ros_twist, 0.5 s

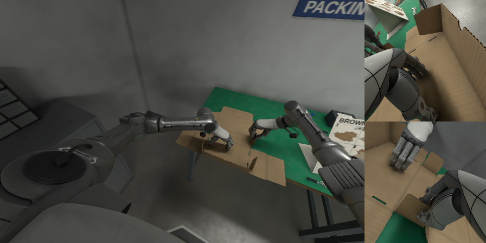R 756 -120 856, 0 10 -99, -1 99 10, 0, tips 17 40 134, 28 53 135, 6 55 134, -11 54 131. L 622 45 818, 1 -1 -100, -21 98 -1, 74, tips 11 -6 134, 25 -96 135, 7 -96 135, -11 -97 132. Base. Head 27 45. Camera 126 38 1471, 63 32 -71, 45 -89 0

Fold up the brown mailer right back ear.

right_twist: {linear: {x: -0.057, y: -0.001, z: 0.030}, angular: {x: 0.00, y: -0.01, z: 0.00}}
right_gripper: {position: 0.000}
right_thumb: {thumb_x: 0.000, thumb_y: 0.002, thumb_z: 0.000}
right_index: {index_x: -0.002, index_y: -0.002, index_z: 0.000}
right_middle: {middle_x: 0.000, middle_y: 0.000, middle_z: 0.000}
right_ring: {ring_x: 0.000, ring_y: 0.000, ring_z: 0.000}
left_twist: {linear: {x: 0.000, y: 0.000, z: 0.000}, angular: {x: 0.00, y: 0.00, z: 0.00}}
left_gripper: {position: 0.076}
left_thumb: {thumb_x: 0.000, thumb_y: 0.000, thumb_z: 0.000}
left_index: {index_x: 0.000, index_y: 0.000, index_z: 0.000}
left_middle: {middle_x: 0.000, middle_y: 0.000, middle_z: 0.000}
left_ring: {ring_x: 0.000, ring_y: 0.000, ring_z: 0.000}
cmd_vel: {linear: {x: 0.000, y: 0.000}, angular: {z: 0.000}}
head: {pan: 0.00, tilt: 0.00}
